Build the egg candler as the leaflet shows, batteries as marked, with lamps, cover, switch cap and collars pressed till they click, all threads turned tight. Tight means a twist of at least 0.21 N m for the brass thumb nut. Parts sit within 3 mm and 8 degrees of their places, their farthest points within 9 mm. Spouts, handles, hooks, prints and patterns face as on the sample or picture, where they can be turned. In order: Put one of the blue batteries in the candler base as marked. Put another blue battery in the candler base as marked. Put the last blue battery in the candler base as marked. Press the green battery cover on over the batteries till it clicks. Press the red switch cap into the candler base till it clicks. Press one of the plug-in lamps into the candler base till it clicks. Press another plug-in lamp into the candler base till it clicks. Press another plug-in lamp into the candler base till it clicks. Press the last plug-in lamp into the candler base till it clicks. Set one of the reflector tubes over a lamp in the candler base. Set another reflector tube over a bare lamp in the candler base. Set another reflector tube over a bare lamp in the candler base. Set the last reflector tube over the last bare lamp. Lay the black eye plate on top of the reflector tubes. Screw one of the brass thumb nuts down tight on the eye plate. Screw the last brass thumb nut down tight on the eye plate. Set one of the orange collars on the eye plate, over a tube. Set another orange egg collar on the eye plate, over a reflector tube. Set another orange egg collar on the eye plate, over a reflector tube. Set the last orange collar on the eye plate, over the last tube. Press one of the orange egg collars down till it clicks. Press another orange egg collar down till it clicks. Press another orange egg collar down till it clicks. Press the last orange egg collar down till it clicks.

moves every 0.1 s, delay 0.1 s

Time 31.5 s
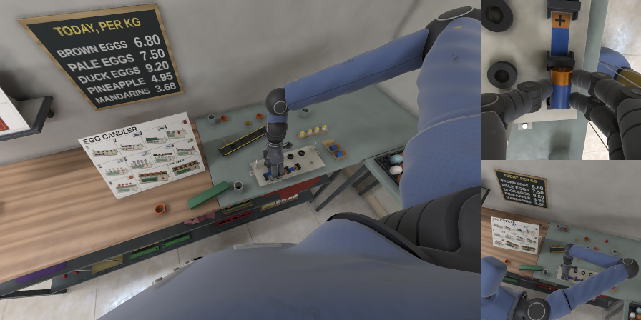C556 R535685357505599484531483407018t500480675i515520678m485520678e624550371 E486556

R500514499e498506501
R500511499e499508500
R500511499e502508499
hold
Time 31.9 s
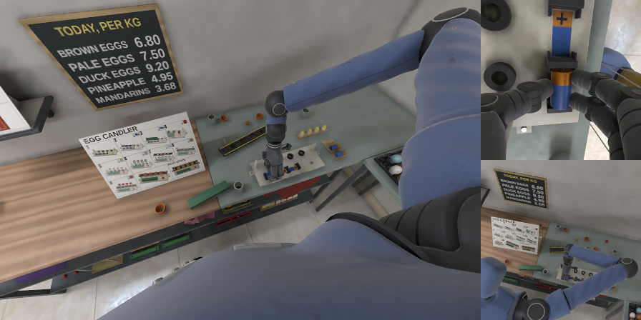C556 R535687358506598483532482407017t500480675i515520677m485519676e624550372 E486556

hold
R500505498t500519492i500483494m500485495
R500500498t500507498i500494499m500495499
R500499498t500499500i500501500m500501500
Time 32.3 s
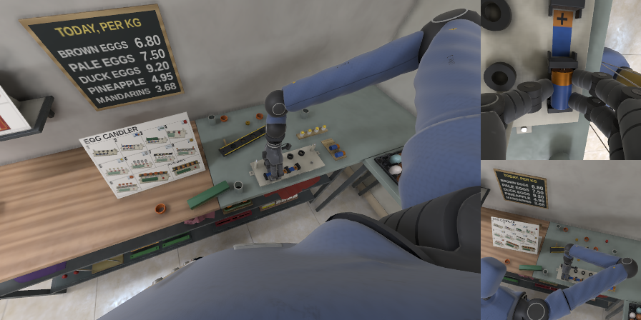C556 R535687357505598483532482407017t500480675i515521678m485519676e624550372 E486556

R500499498t500498500i500502500m500502500
R500498498t500497500i500503500m500503500
R500496499t500496500i500504500m500503500
R501487499
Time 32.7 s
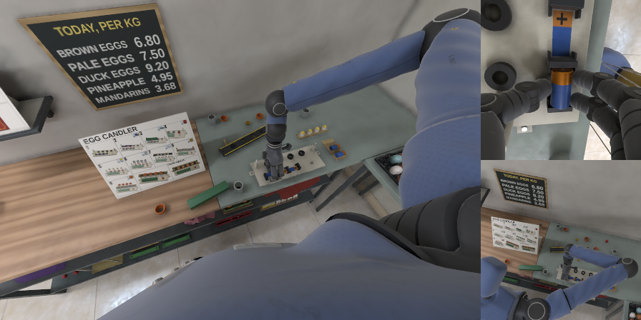C556 R535686357505598484531483407024t500477676i515524678m485522676e624550371 E486556

R505477500t500497500i500503500
R517470502502500500500t500497501m500502501
R530468504503500501500m500502501e540480472
R542474507504500501500t500498501m500502501e552484462
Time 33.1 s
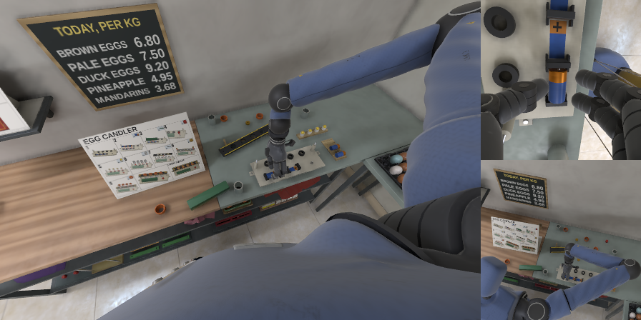C557 R538679357505599485531484406030t500474676i515527678m485525677e630545367 E486556

R550483509504500501500m500502501e555493455
R553491509504500501500t500499500e556500450
R553495511505500501500e552502448
R552497513504500501500
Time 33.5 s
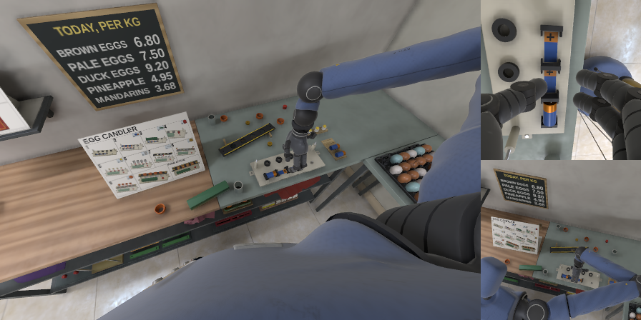C556 R561670362502600492532491405033t500472677i515527678m485527678e657541344 E486556

R551498515503500500500
R550498518
R549498521
R548498525e518504471
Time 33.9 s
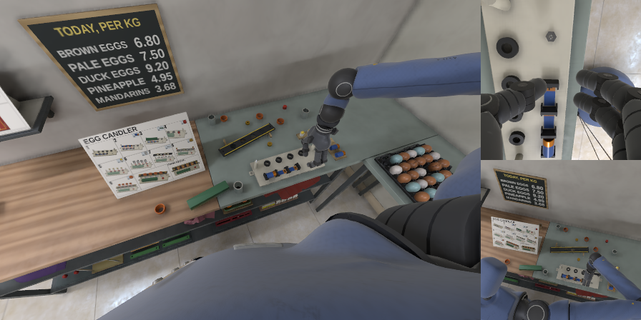C556 R583670370501600495532495405033t500471676i515527678m485527678e671544325 E486556

R547498528499500499500e513501479
R544497531498500499500e505501490
R544498533497500498500e500500499
R542499534496500497500e496497508
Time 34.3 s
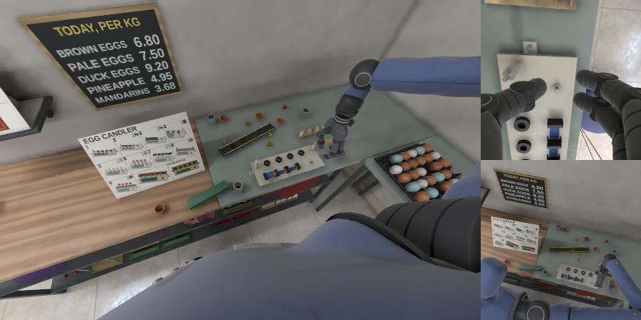C556 R603669383501600492532492405033t500471676i515527678m485527678e674544320 E486556

R541502534496500497500e492496514
R538509533496500498500
R535515530496500498500
R523518519
